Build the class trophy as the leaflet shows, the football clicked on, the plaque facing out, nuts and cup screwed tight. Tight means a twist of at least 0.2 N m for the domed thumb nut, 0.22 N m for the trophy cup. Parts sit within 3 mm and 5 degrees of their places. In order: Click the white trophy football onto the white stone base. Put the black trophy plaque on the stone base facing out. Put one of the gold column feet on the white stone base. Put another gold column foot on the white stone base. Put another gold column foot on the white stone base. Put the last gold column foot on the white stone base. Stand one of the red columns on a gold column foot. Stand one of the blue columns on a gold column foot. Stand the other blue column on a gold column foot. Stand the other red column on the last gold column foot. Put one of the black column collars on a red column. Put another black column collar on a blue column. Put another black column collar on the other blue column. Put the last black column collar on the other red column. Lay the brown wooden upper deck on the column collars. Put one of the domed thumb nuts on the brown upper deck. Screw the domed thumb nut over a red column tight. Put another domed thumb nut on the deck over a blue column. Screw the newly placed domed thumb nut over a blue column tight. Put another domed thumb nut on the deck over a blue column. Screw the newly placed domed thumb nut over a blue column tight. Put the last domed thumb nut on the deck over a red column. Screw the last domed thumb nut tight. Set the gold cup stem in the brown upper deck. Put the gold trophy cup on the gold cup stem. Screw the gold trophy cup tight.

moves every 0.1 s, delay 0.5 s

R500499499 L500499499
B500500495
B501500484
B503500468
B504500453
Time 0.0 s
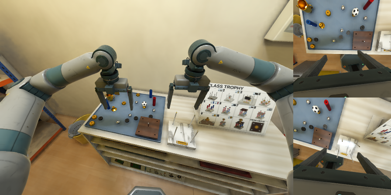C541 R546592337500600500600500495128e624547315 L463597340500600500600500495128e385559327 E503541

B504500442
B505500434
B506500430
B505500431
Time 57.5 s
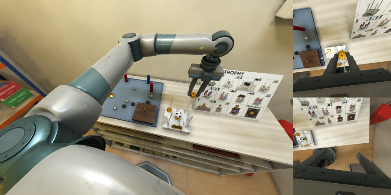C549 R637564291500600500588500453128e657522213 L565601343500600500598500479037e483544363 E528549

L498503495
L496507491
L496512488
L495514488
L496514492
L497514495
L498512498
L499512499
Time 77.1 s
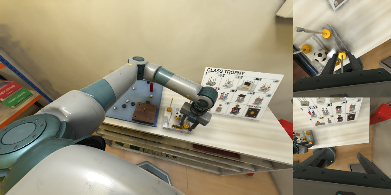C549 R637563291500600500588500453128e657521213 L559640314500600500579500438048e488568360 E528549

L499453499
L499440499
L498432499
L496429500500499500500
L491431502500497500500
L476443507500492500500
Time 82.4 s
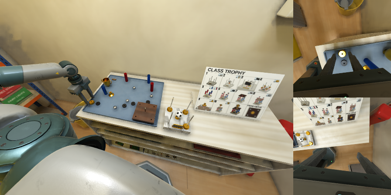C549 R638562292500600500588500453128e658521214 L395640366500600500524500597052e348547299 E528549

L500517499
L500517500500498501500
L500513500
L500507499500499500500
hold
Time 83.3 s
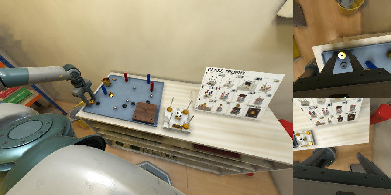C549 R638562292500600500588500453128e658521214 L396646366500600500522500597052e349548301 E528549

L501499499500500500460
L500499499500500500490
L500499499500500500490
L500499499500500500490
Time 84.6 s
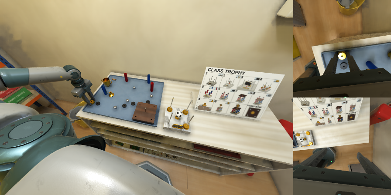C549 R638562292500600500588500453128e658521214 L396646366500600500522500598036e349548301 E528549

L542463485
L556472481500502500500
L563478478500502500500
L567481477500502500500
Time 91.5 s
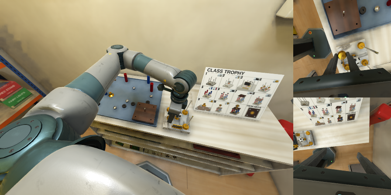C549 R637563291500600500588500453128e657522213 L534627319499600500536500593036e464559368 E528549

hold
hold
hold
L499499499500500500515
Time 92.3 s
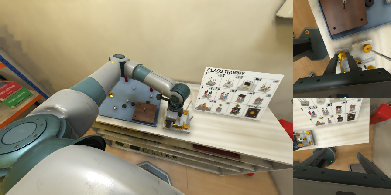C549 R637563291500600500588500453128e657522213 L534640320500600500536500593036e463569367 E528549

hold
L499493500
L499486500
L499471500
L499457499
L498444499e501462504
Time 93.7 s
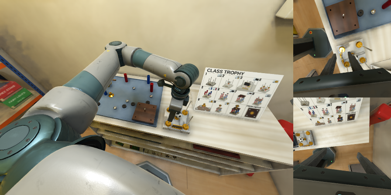C549 R637564291500600500588500453128e658522213 L533615320500600500536499593048e464553368 E528549

L479511565500500500494
L479513566
L479514567
L478515566
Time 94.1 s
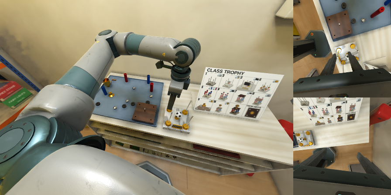C549 R637563291500600500588500453128e657522213 L530601330500600500536500593048e457543369 E528549

L478515567e474508498
L478515566
L479514566
L480514564
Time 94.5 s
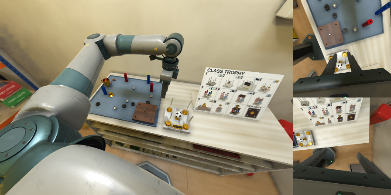C549 R637563291500600500588500453128e658522213 L525604350500600499536501593042e444546369 E528549

L481514562
L483516554
L486518544
L490521531
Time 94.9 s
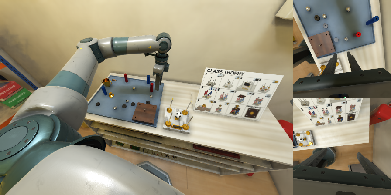C549 R637564291500600500588500453128e658522213 L518610372500600499536501593042e434550368 E528549

L494522520
L496519510
L498514505
hold
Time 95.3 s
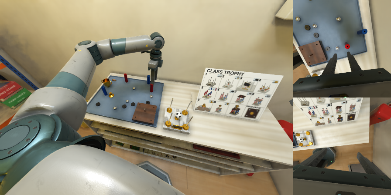C549 R637564291500600500588500453128e658522213 L512615391500600499536501593042e431553367 E528549

hold
L499501499
hold
hold
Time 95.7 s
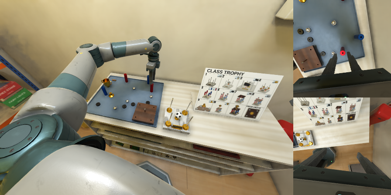C549 R637564291500600500588500453128e658522213 L510622398500600499536501593042e431556367 E528549

hold
L500506499
L500514499
L500525499
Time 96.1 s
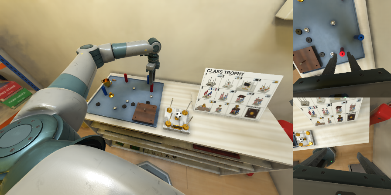C549 R637564291500600500588500453128e658522213 L510624398500600500536500593042e431557367 E528549

L500531500
L499531500
L499526499
L499516499
L499508499
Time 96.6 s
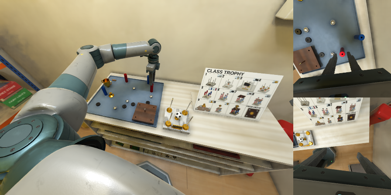C549 R637564291500600500588500453128e658522213 L510625398500600500536500593042e431558367 E528549

hold
hold
L500500499500500500460
L499499499500500500460
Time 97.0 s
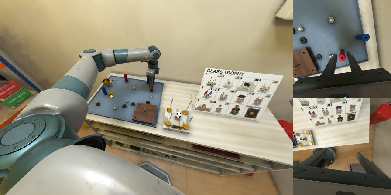C549 R637564291500600500588500453128e658522213 L510635398500600500536500593042e431563367 E528549

L499499499500500500462
hold
hold
hold
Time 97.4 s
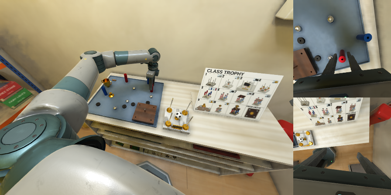C549 R637564291500600500588500453128e658522213 L510637398500600500536500593042e431564367 E528549

hold
hold
L500499499
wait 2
L500493499
L500486498
L503474492
L507465484
L513459472
L518456462
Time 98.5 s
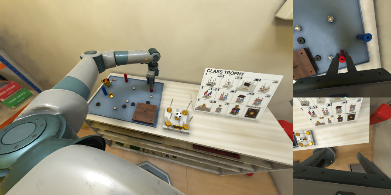C549 R637564291500600500588500453128e658522213 L510637398500600500536500593025e431564367 E528549

L521456454
L522455452
L522456451
L522455451
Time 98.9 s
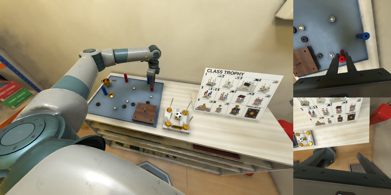C549 R637564291500600500588500453128e658522212 L511631396500600500536500593025e431561367 E528549

L522456451e525474502
L522456452e527474502
L521457453
L520460455
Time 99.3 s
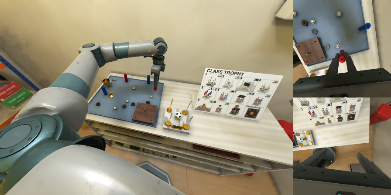C549 R637564291500600500588500453128e658522213 L518617383500600501536499593025e434555368 E528549

L518469458
L517477461
L515485466500501500500
L512491471
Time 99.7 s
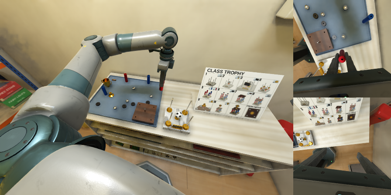C549 R637564291500600500588500453128e658522213 L525603368500600500536500593025e441547369 E528549

L509495479
L505497486
L502498492
hold
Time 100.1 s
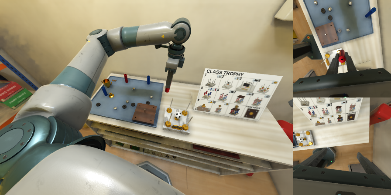C549 R637565291500600500588500453128e658522213 L532593354500600500536500593025e450542369 E528549

hold
hold
hold
hold
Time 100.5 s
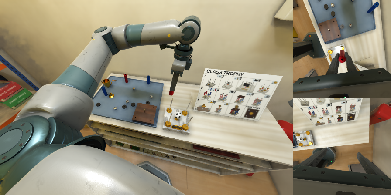C549 R637565291500600500588500453128e658522213 L536591347500600501536500593025e455540368 E528549

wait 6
Re499504503 L501505498e501499499
L505510497e504494498
L507514497e505498499
L507515497e505503500
L505515498500500499500e503508501
L502515498
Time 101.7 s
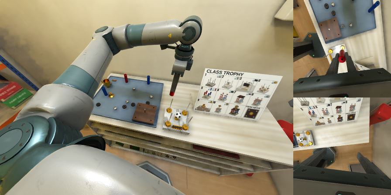C549 R637565291500600500588500453128e658522213 L536591346500600500536500593025e456540368 E528549

L500513499
L499512499
L499511499
L499510499
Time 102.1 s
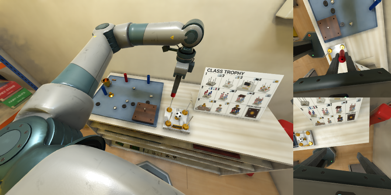C549 R637563291500600500588500453128e657522213 L538594345500600500536500593025e457537368 E528549

hold
L498503500
hold
hold
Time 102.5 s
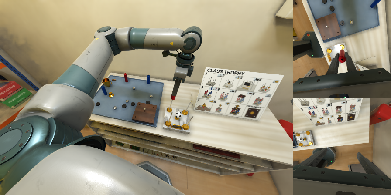C549 R637564291500600500588500453128e658522213 L539599345500600500536500593025e458540368 E528549

hold
L499504499
L499511499
L499523499
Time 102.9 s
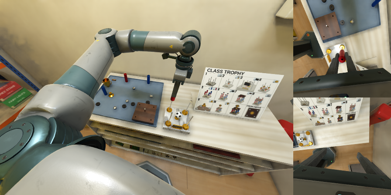C549 R637564291500600500588500453128e657522213 L539601345500600500536500593025e458541368 E528549

L499535500
L499545500
L499549500
L498545499
L498537499
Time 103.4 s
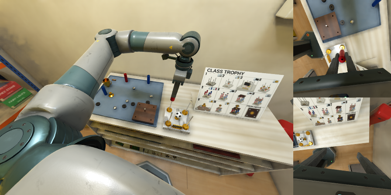C549 R637564291500600500588500453128e658522213 L539602345500600500536500593025e457542368 E528549

L498526499
L499517499
L499509499
hold
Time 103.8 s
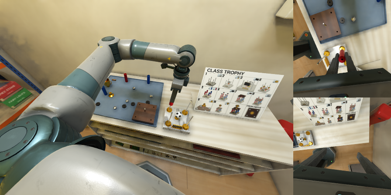C549 R637564291500600500588500453128e658522213 L539615345500600500536500593025e458550369 E528549

L499501500
hold
hold
L499500500500500500515
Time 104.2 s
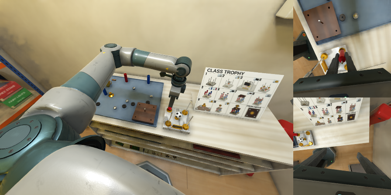C549 R637564291500600500588500453128e658522213 L539625345500600500536500593025e457557369 E528549

L499500500500500500511
hold
hold
hold
hold
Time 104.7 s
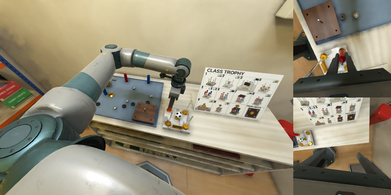C549 R637564291500600500588500453128e658522213 L539626345500600500536500593025e457557369 E528549

hold
hold
hold
L498493499
L498485499
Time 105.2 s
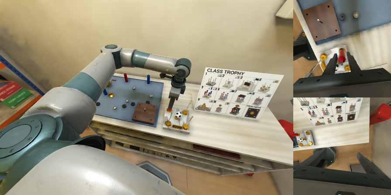C549 R637564291500600500588500453128e658522213 L539627345500600500536500593038e457558368 E528549

L498470499e500480501
L498456500
L498444503
L495440508
L489449522
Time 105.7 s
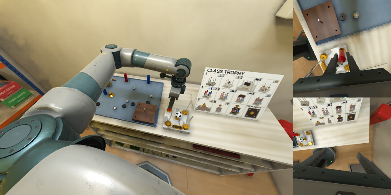C549 R637564291500600500588500453128e658522213 L539626345500600500536500593036e457557368 E528549

L482464536
L476483550
L472499558500500500506
L470508563
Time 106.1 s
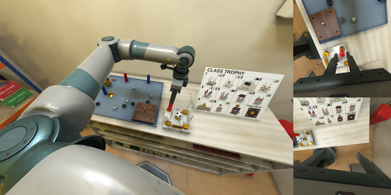C549 R637563291500600500588500453128e657521213 L539612345500600500536500593036e457549369 E528549

L469512564
L469513564
L470514564e480507499
L470514564
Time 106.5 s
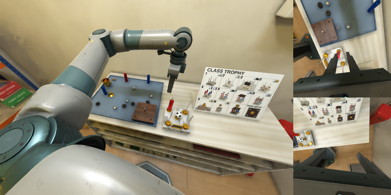C549 R637563291500600500588500453128e657521213 L534601357500600500536500593036e451542369 E528549

L470514564
L470514564
L470513563
L470513562
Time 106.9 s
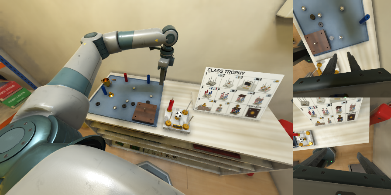C549 R637563291500600500588500453128e658521213 L524605378500600499536500593042e441545369 E528549

L472513559
L475515552
L480518543
L485521531
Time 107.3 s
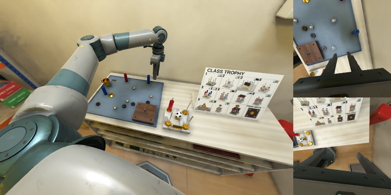C549 R637564291500600500588500453128e658522213 L515610398500600499536501593042e436548368 E528549

L491522520
L495519510
L498514504
L499508501
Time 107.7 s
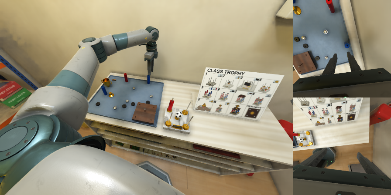C549 R637563291500600500588500453128e658522213 L507615417500600499536501593042e436550368 E528549

hold
hold
hold
hold
